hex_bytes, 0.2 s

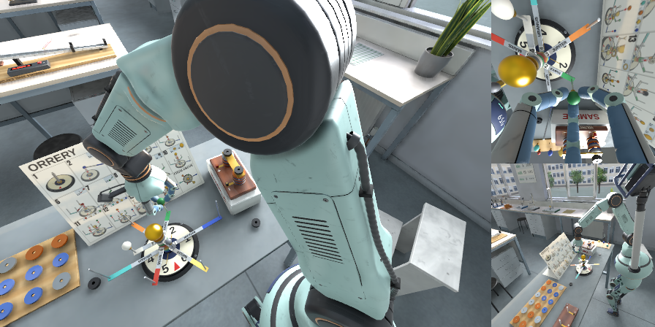R -241 524 285, -1 100 6, -4 -6 100, 18, tips 0 -16 146, 15 9 146, -15 9 146. Base. Camera 1540, 0 78 63, 100 0 0

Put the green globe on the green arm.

8007FE8187FF81D802F9D8007ED81082480A8167E8811815800800800
